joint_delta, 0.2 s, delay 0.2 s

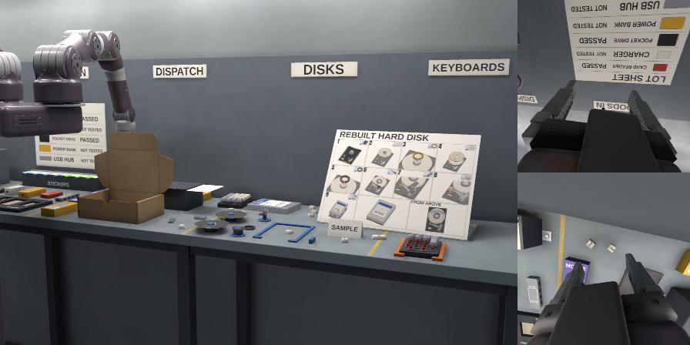R joints -35 68 5 81 -1 15 -6, 475 103 933, 17 11 -98, 67 -74 3, 76. L joints 105 49 45 130 -88 -86 124, 250 346 1128, 97 22 -7, -20 96 18, 94. Torso joints 882. Base. Camera -677 -1599 1245, 73 67 -15, 68 -74 0

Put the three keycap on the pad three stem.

R501525497459510543894500 B500500500
